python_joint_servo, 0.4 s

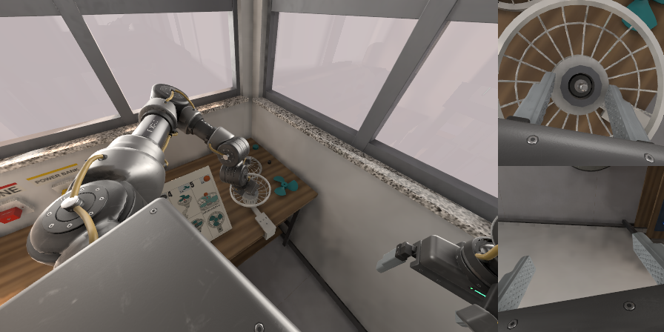R joints 127 23 -107 139 -63 21 -153, 355 -152 337, 0 0 -100, 0 100 0, 110. L joints 92 51 -121 130 -60 -44 -13, 456 334 126, 44 5 -90, 11 -99 0, 57. Torso joints 811. Base. Head 40 45. Camera 113 52 710, 55 45 -70, 64 -77 0
right.servo_j([2.212, 0.399, -1.861, 2.432, -1.101, 0.360, -2.678])
right.gripper.move(0.110)
left.servo_j([1.601, 0.897, -2.117, 2.263, -1.043, -0.762, -0.221])
left.gripper.move(0.057)
torso.move(0.811)
base.move(0.000, 0.000, 0.000)
head.move(0.691, 0.779)

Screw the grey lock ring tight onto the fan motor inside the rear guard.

right.servo_j([2.211, 0.399, -1.862, 2.432, -1.102, 0.360, -2.679])
left.servo_j([1.653, 0.865, -2.083, 2.114, -1.096, -0.388, -0.281])
